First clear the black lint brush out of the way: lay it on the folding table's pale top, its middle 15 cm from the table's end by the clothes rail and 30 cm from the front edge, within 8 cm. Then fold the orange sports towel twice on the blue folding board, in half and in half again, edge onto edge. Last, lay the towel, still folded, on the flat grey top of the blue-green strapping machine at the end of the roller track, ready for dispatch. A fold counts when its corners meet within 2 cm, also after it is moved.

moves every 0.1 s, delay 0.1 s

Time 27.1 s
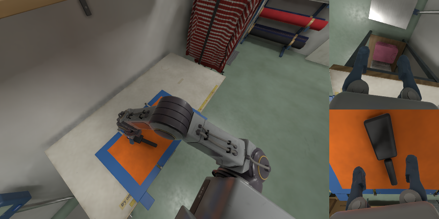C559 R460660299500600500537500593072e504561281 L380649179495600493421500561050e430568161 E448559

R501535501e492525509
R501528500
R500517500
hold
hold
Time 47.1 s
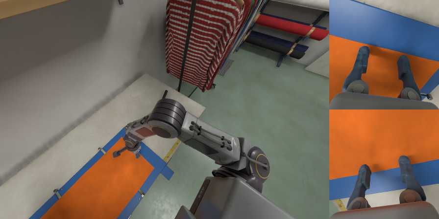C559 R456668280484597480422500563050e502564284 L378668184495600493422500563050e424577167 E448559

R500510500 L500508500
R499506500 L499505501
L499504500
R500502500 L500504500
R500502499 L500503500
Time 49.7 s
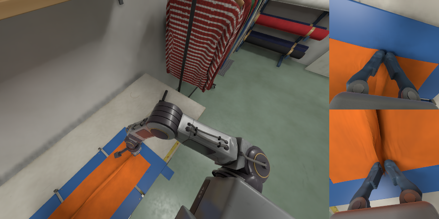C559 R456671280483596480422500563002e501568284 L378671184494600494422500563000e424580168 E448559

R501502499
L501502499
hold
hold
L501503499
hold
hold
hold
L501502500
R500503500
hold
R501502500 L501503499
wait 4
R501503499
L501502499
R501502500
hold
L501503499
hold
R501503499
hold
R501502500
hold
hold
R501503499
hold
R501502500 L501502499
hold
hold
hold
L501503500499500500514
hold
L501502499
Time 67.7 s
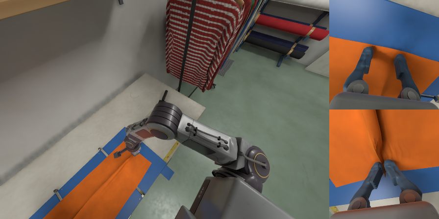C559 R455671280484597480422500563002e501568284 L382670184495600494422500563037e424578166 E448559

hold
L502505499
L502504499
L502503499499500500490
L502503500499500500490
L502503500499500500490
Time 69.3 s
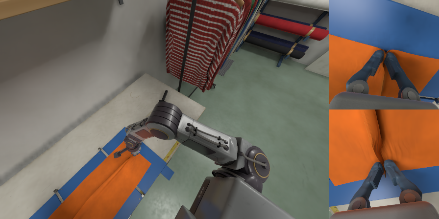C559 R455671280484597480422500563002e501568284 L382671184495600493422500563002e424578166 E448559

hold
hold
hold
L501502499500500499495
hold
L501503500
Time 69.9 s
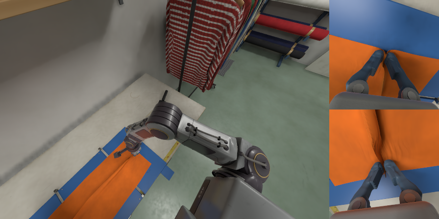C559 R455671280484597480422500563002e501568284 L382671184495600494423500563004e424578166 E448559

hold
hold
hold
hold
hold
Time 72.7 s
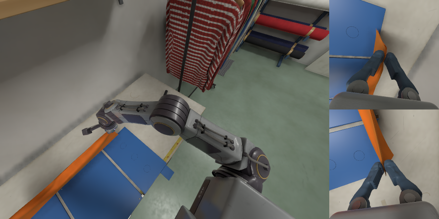C559 R428636302462592498426471561002e504560285 L352634209472595511425471560002e426573186 E448559

hold
R500500501
hold
hold
hold
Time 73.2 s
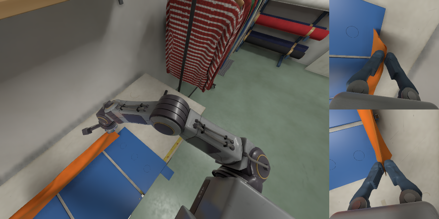C559 R428636303462592498426471561002e504560285 L352634209472595511426471560002e426573186 E448559

hold
hold
hold
hold
hold
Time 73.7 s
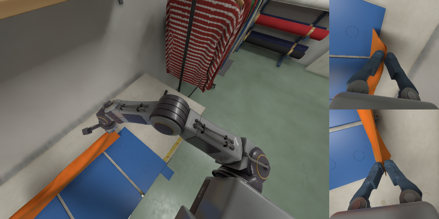C559 R428636303462592498426471561002e504560285 L352634209472595511425471560002e426573186 E448559

hold
hold
R505509495502499502500 L506509493502500502500
R512516490504499505500 L512516488504500504500
R521519482506499508500 L522518480507501507500
R529517477507500509500e510475489 L530515477508501509500
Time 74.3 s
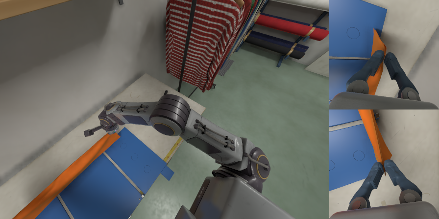C559 R431640300457590501427465559002e505557283 L355639205468594514427466559002e425570174 E448559

R534515474508500509500e512476492 L535513475509501510500
R536514472508500508500e512480496 L537514474508500509500
R536515472508500508500e509486498 L537516474508500509500
R536516473507500509500e505493500 L537517474507500508500
R535519473508500509500e500500500 L536519474508500509500
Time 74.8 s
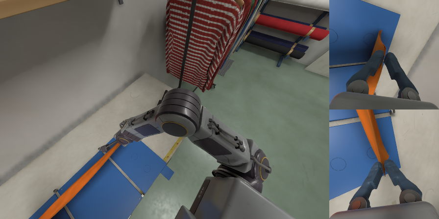C559 R445646288446583511433449554002e509549281 L369644193455586525433449554002e433573142 E448559

R534520473508500510500e495508501 L535521475508501509500
R533522474508500510500e489517503 L535524476509501510500e551580446
R532523475509500511500e484526504 L534526478509501510500e561585458
R531525477509500511500e479538504 L532527476509500510500
R529527477509499510500e476550501 L530528475508499510500
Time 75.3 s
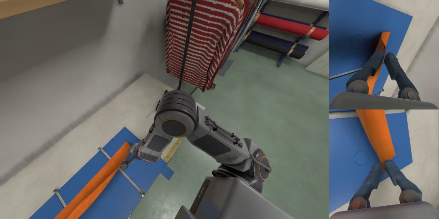C559 R458655278435574520441435548002e504557282 L383653184445576535441435548002e454604120 E448559

R527527477507499510500e476562500 L528529475507499510500
R525525478506500509500e479574499 L527527476506499509500
R522521481504500506500e484568494 L523522479504499506500
R517516484503500504500e489555484 L519517483503499504500
R509510490e492533483 L511510490
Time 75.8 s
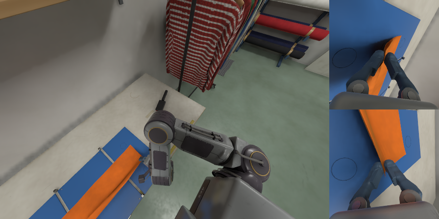C559 R470666268427564525449425541002e496583281 L395665174436565541449424541002e478617116 E448559

Re495516487
hold
hold
L500500500
hold
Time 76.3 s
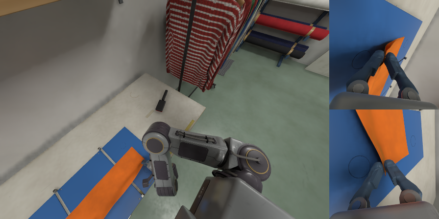C559 R471666267426562526450424540002e495586278 L396665172435564542450423540002e480617115 E448559

hold
hold
R501500500
hold
hold
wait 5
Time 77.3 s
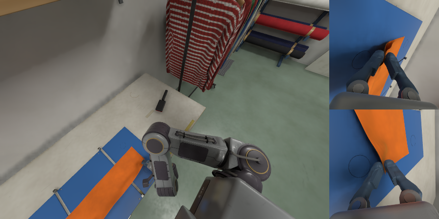C559 R471666267426562526450424540002e495586278 L396665172435564542450423540002e480617115 E448559

hold
hold
hold
hold
hold
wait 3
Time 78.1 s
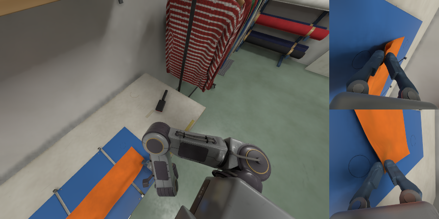C559 R471666267426562526450424540002e495586278 L396665172435564542450423540002e480617116 E448559

hold
hold
hold
hold
hold
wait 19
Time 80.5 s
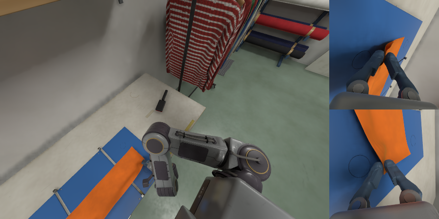C559 R471666267426562526450424540002e495586278 L396665172435564542450423540002e480617116 E448559

hold
hold
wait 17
R500500500500500501513 L500500500500500500513
hold
hold
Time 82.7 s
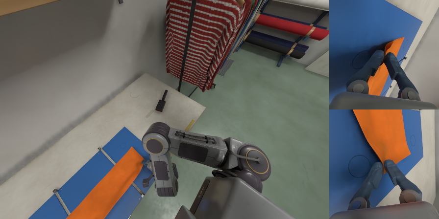C559 R471666267426562526450423540004e495587277 L396665172435564542450423540008e480617115 E448559

hold
hold
hold
R502499500500500499511e499496498 L500499498500500500511
R505497501e498491488 L500496495
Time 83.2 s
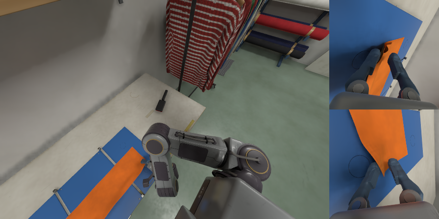C559 R472666267426562526450423540019e495587277 L396665172435564542450423540019e480617116 E448559

R509495507500500500512e497490485 L495495489500500500512
R513495516e499492492 L488494483
R513493525499501497506e506476517 L483492484497499498506
R508488525496501493500e519452542 L482487490492498495500
R499479519492501489508e534429552 L483479498487496492508
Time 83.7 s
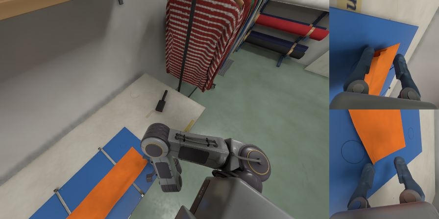C560 R476667272429566525446427541037e496582277 L393665161436568536446427542038e480617111 E448559

R489469509486500484500e550418550 L486471507481494489500
R482463500483496481506 L493466515476495487506
R479468494485488481500 L507469528475502490500
R480477494490480483500 L523478540478511493500
R485488495495474485500 L540490550482519496500
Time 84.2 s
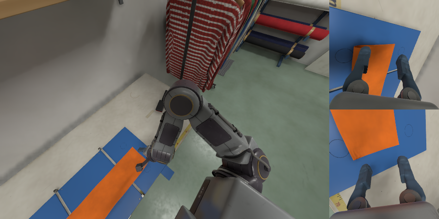C559 R471653277446584510429449548046e515553295 L391651175447583516439449561046e452597120 E448559

R488494496498471487504 L551499555486525497503
R489498496500470489500 L556503558488528498500
R490500496501471489500 L558505559489529498500
R490501496501471489500 L558505560489530497500
R490502497501471489503 L559505560489530497504
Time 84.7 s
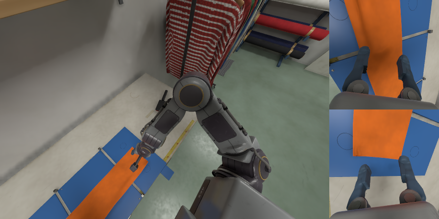C560 R465655271465593488406466506051e516555295 L417654197455588518469466589051e437582134 E448559

R491503497501471490500 L560506559489530497500
R491503497501471490500 L561506559489530497500e482473605
R491503498502471490500 L560506559489530497500e495482604
R490502497502471489504 L560506559489530497503e508489599
R490503498502472489500 L560505559489530497500e518494591
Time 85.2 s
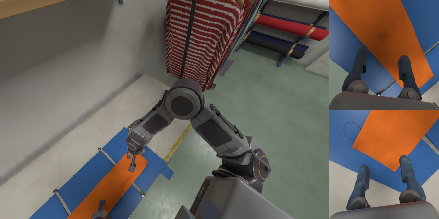C559 R462654274485597481407480471056e511554291 L438653224465591521508481598056e427567182 E448559

R491503498501472489500 L560505559489529497500e525499581
R491503498501472490500 L559505558489529497500
R491502498501473490500 L556505555490528497503
R492502498502476491500 L551504550491526497500
R493502498502479492503 L545503544492523498500
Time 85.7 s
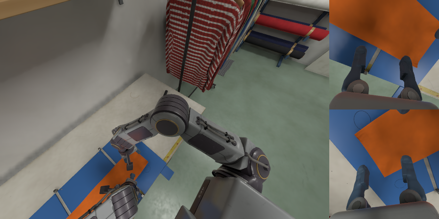C559 R458655274508598481424494435057e503560282 L462655248476596518547495588059e440567212 E448559

R494502498501482494500 L538502537493519498500
R495501499501486495500 L529502528495515498500
L518501517
R498500500500496499500
L502500503500501500500
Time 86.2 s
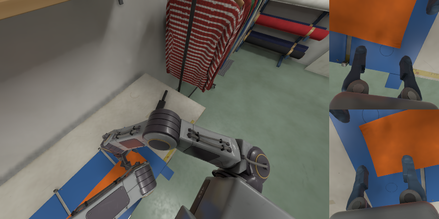C559 R456655273518597485437500422060e499565277 L473656259481597515563500578059e449568222 E448559

R500500500
L500500500
hold
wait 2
B500502500
B501510500
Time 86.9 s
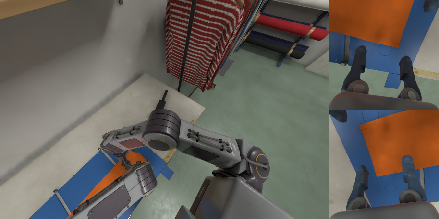C559 R456655273518597485437499422060e499564277 L473656259481597515563500578059e449568222 E448559

B503522500
B504536500
B506547499
B507555499
B507560499
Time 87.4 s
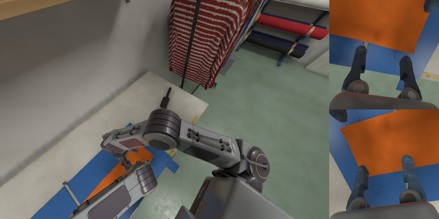C559 R451657264518597485438499421060e491566266 L468658250481597515562500578059e442570211 E448559

B507561500
B507558500
B506551499
B505542499
B504530500
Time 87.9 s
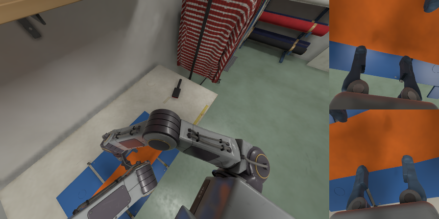C559 R450658268518597485439499421060e494567272 L468658254481597515562500579059e445571217 E448559

B502516500
hold
hold
hold
hold
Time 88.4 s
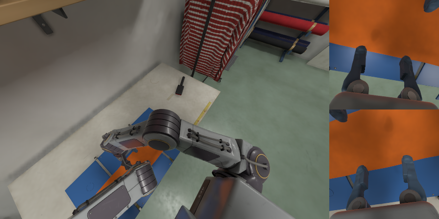C559 R457652274518597485437499422060e500561277 L474652260481597515563500578059e450565223 E448559

hold
hold
E501500
E515500
E543501
E577501
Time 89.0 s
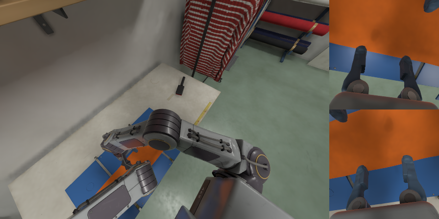C559 R457652274518597484437499422060e500561277 L474652260481597515563500577059e450565223 E452559

E608502
E627502
E632502
E621502
E595502
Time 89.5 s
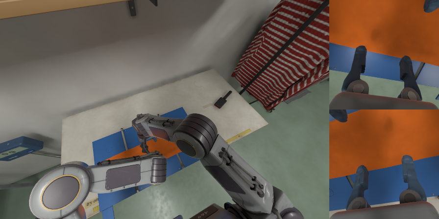C559 R474657287509597478408499460060e514567270 L483658267490597522592500540059e445570245 E488560

E560501
hold
hold
hold
hold
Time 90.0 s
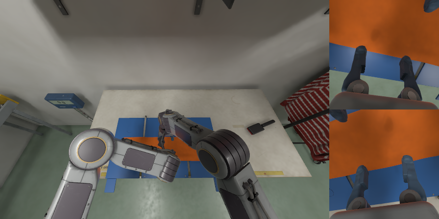C560 R502657296500597476400499498060e533566265 L502658274499597524600500502059e459570268 E500560

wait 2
R500508500 L500508500
R500517500 L500517501
R499525500 L500524501
R499527500 L500526501
R499525500 L500524500
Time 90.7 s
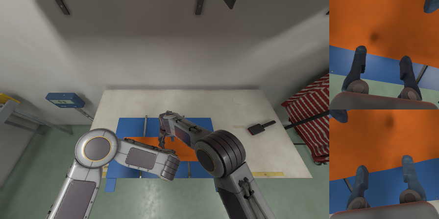C560 R502664296500597476400499499060e532572266 L503664274499597524600500501059e461574269 E500560

R499520500500500499500 L499519500
R500513500 L500512500
hold
R500502500500500500500
hold
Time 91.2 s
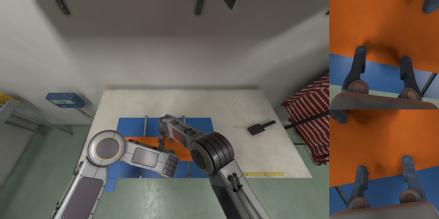C560 R502670296501597476400500499060e531576267 L503670274499597524600500501059e462578269 E500560

hold
hold
hold
R501500500
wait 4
R500502500 L500502500501499500500
R500506500 L500506500
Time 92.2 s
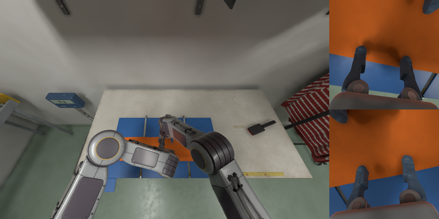C560 R502670296500597476400500499060e531576267 L503670274500597524600500501059e462578269 E500560

R500508500 L500508500
R500507499 L500508501
R500505499 L500505501
R500504499 L501504501500500499500
R500504499 L500504501
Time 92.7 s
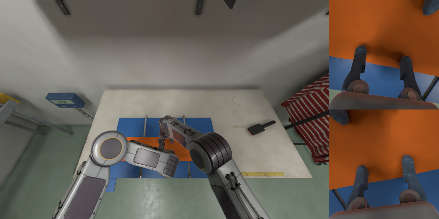C560 R502672296500597476400500499060e530578267 L503672274500597525600500502060e463580270 E500560

R500505499
R500504499 L500503500
hold
R500503499500500500490 L500502500500500500490
R500503499500500500490 L500502500500500500490
R500502499500500500490 L500503500500500500490
L500503500500500500490
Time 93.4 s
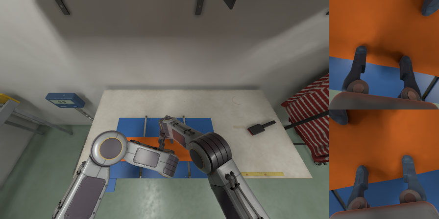C560 R502672296500597476400500499055e530578267 L503672274499597525600500502051e463580270 E500560

R500503498500500500490 L500503499500500500490
R500503498500500500490 L500503499500500500490
R500503498500500500490 L500503499500500500490
R501503498500500500490 L500503499500500500490
R501503498500500500490 L500503499500500500490
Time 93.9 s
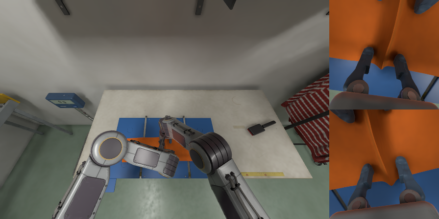C560 R502672296500597476400500499033e530578267 L503672274499597525600500502029e463580269 E500560

R500503498499500500490 L500503499500500500490
R500503498499500500490 L500503499500500500490
R500503498500500500490 L500502499500500500490
R500503498500500500490 L500502499500500500492
L500503499
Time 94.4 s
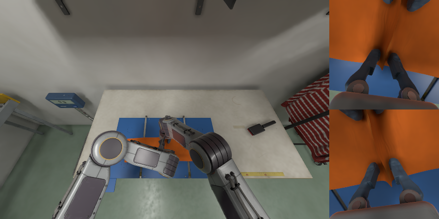C560 R502672296500597476400500498013e530578267 L503672274499597525600500502008e463580269 E500560

R500502499500500500497
R501503499
hold
R501503499 L500503499
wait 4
L500503500499500500495
hold
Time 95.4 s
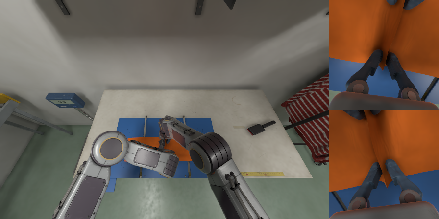C560 R502673296500597476400500498006e530578267 L503672274500597525600500502005e463580269 E500560

hold
L500503499
hold
hold
L500503499
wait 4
R501504498
hold
R501503499500500500495 L500504499
hold
